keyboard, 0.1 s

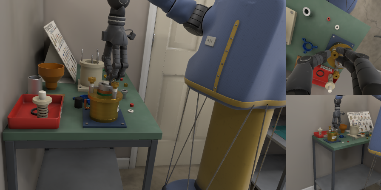R -84 240 881, 0 100 0, 58 0 -82, 12, tips 0 -17 176, 15 17 177, -15 17 177. Camera 400, 4 33 94, 99 -13 0

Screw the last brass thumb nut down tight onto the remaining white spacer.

> d1 e10 x12
